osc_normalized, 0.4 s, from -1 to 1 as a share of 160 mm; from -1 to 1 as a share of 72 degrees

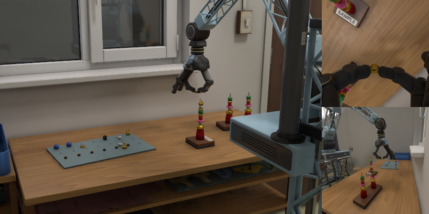R 762 29 199, 0 1 -100, 83 56 1, 13, tips 0 -21 158, 30 100 174, 0 15 160, -30 103 173. Base. Camera -875 940 629, 88 -39 -26, -41 -91 0

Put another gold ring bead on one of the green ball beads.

[-0.018, -0.593, 0.147, -0.001, -0.001, 0.058, 1.00, 0.000, 0.000, 0.000, 0.000, 0.000, 0.000, 0.000, 0.000, 0.000, 0.000, 0.000, 0.000, 0.000, 0.000, 0.000]
